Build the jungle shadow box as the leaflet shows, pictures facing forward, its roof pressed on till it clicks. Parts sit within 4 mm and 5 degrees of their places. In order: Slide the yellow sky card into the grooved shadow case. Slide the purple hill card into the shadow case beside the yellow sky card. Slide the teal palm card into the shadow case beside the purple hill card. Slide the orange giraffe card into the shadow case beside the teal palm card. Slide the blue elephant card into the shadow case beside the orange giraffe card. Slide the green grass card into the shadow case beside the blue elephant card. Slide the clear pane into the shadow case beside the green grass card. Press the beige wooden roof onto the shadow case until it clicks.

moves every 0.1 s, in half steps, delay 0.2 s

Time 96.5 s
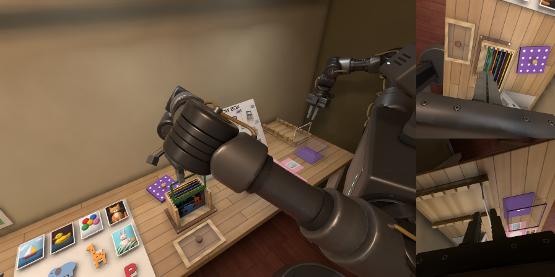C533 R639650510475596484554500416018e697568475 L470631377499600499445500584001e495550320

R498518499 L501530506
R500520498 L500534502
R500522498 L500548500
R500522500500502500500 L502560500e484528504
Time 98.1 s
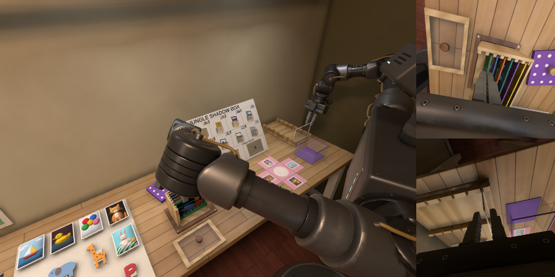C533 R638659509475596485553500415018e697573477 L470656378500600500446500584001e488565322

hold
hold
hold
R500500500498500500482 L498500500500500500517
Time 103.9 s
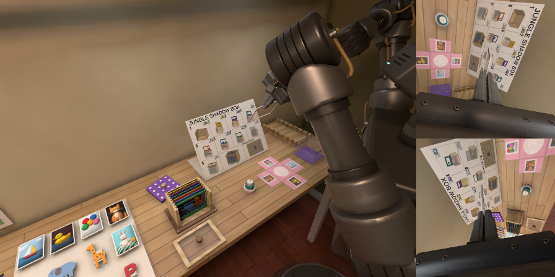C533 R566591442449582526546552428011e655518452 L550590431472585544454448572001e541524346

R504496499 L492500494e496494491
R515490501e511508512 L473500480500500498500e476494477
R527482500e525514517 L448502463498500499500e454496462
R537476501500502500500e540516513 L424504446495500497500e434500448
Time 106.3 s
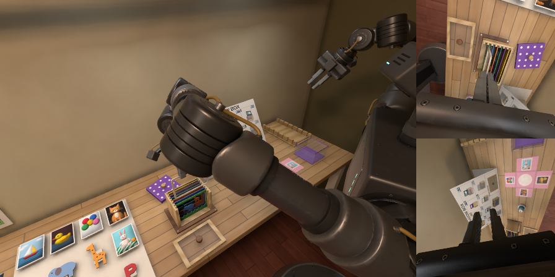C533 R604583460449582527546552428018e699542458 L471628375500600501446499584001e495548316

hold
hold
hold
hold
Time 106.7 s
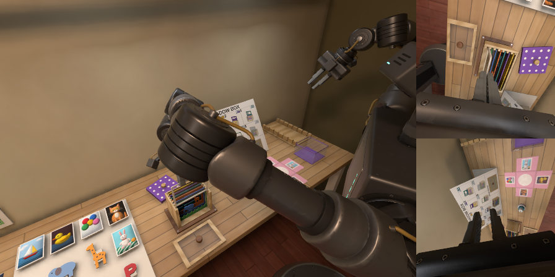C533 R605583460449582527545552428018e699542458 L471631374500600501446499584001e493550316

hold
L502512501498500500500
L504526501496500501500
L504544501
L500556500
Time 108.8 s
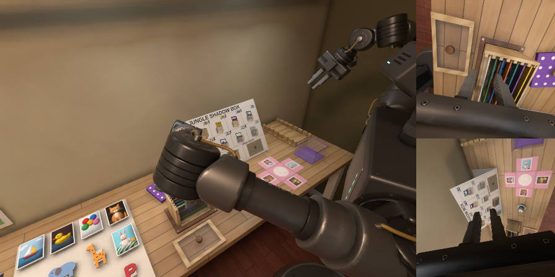C533 R605583460449582527546552428018e699542459 L471656375500600499446501584034e487564319

L500460500
L501430498500502502500
L505406495501504504500
L511410485497512507500
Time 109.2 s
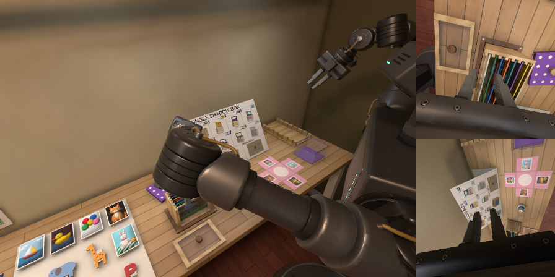C533 R604583460449582527546552428018e699542459 L471649375499600499446500584034e489559318

L517432475497522513500
L521464468496528519500e519454467
L522490464497532521500e512466464
L524508463496532519500
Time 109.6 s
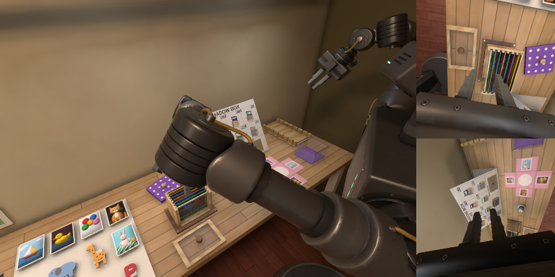C533 R605583460449582527546552428018e699542458 L475635370490599499458497591034e493548313

L524518463496532519500
L523524466497532521500
L523528466497532521500
L525534465495532522500
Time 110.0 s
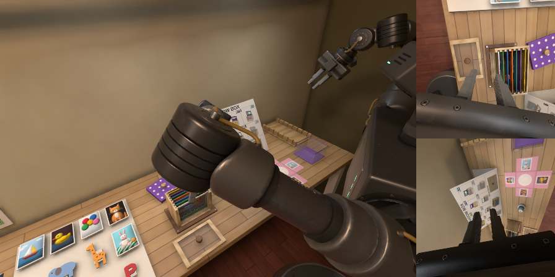C533 R605583460449582527546552428018e699542458 L479637363475597500481495598034e493546307

L525538465495532522500
L523548466494532520500
L523558468496532519500e491524521
L522574470496528517500
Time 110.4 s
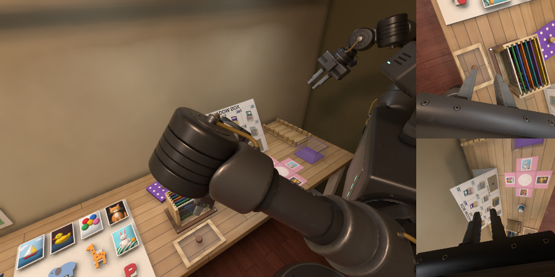C533 R605583460449582527546552428018e699542458 L484645356461592505504497600034e492548306

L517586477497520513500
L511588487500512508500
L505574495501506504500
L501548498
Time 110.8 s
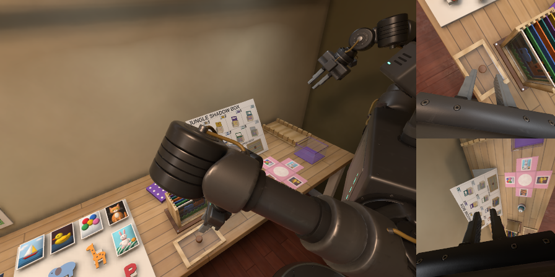C533 R605583460449582527545552428018e699542458 L488662351453588510520500598034e488559315

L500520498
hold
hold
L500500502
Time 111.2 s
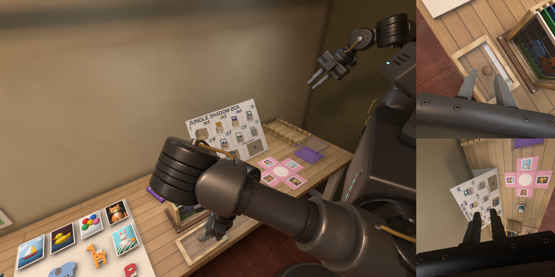C533 R605583460449582527546552428018e699542458 L488668351453588510520499598034e486565317

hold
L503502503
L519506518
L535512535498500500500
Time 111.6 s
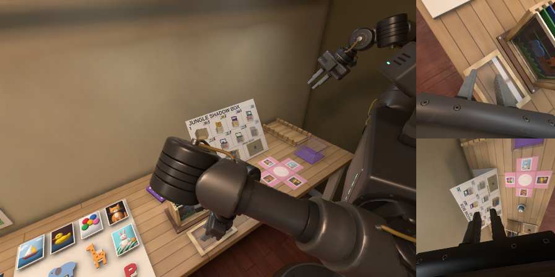C533 R605583460449582527546552428018e699542458 L488668351453588510520499598034e486565317

L542526546e527514588
L534536547e525526580
L512544532e509538547
L489544513e493540512
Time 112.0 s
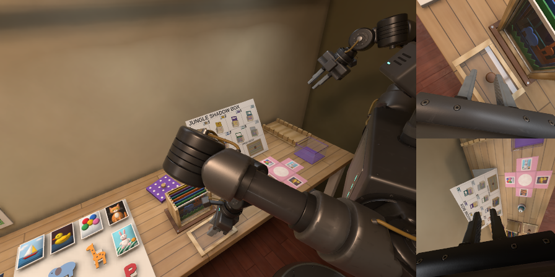C533 R605583460449582527545552428018e699542458 L495673360453588509520500598034e491568333

L484530502
hold
L500500500
hold
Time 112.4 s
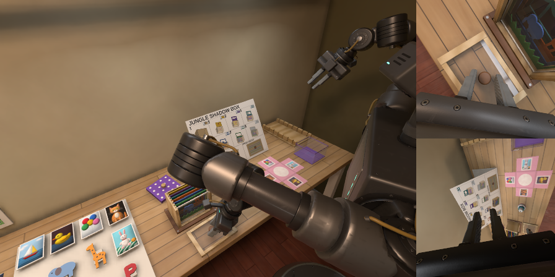C533 R604582460449582527546552428018e699542458 L493679361453588509520500598034e490574334

hold
L498500499500500500466
hold
L500500500
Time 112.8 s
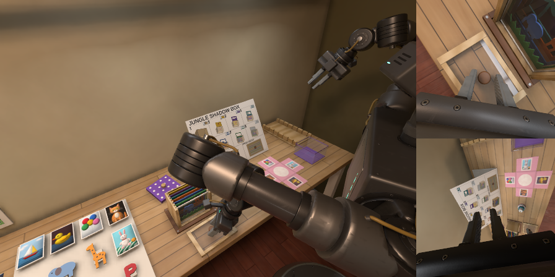C533 R605583460449582527546552428018e699542458 L493679361453588509520500598034e490574334

hold
hold
hold
L500484500
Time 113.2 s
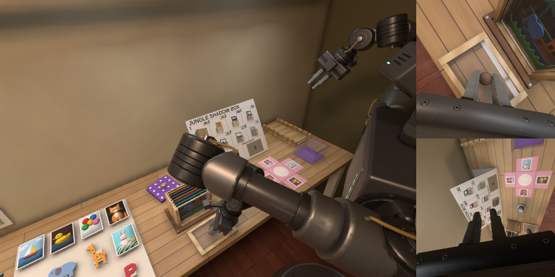C533 R605583460449582527545552428018e699542458 L493679361453588509520500598022e490574334

L500458500
L500430500
L502406500
L500392502
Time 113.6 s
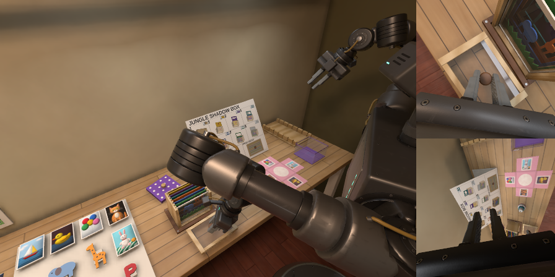C533 R604583460449582527546552428018e699542458 L493671361453588510520500598022e491567332

L497386503e526402446
L482398519e524418447
L463416542500502500500e517446461
L444442567e507478484
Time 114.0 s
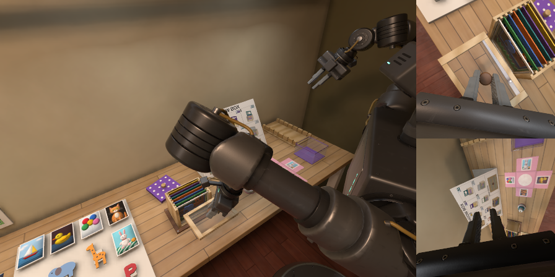C533 R605583460449582527545552428018e699542458 L492650363453588510520500598022e496549322

L431470580500504500500e500506508
L428496585e494524528
L429514581500504500500e493534539
L443528565
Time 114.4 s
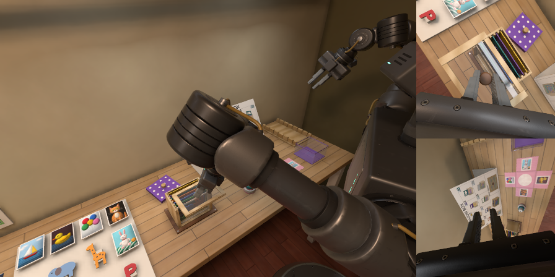C533 R605583460449582527545552428018e699542458 L480642378454588510522501597022e496548322

L464540539
L486538518
L497522505
hold
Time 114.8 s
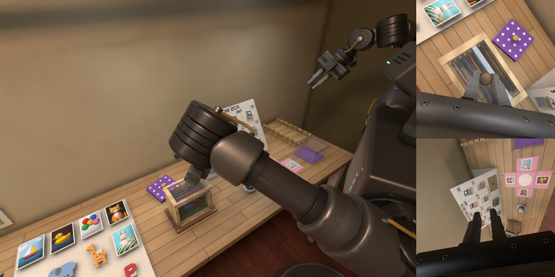C533 R605583460449582527546552428018e699542458 L471648387454588510523501597022e495555329

hold
L500500498
hold
L500504502496500501500
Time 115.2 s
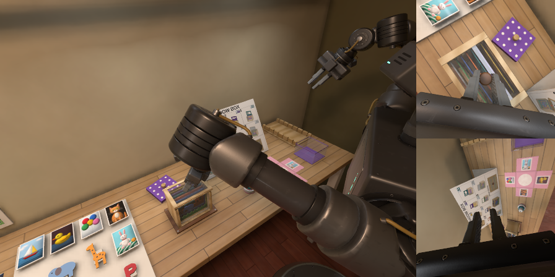C533 R605583460449582527545552428018e699542459 L471649387454588511524501597022e495556329

L501508504492500502500
L503510503
L500508502496500501500
L500506498
